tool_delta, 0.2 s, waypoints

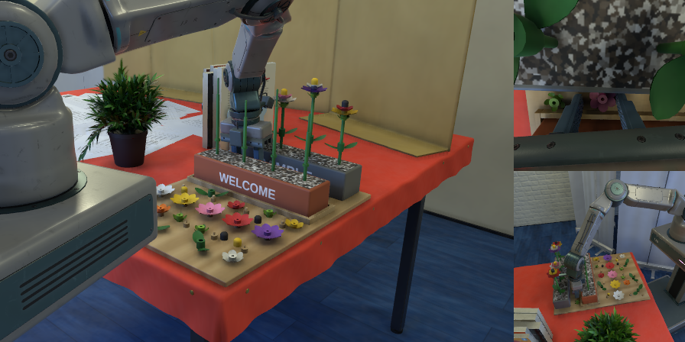R -3 415 1129, 8 99 6, 86 -4 -51, 44. Base. Camera 442, 1 34 94, 100 -4 0

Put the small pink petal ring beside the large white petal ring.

R500500499 B500500500
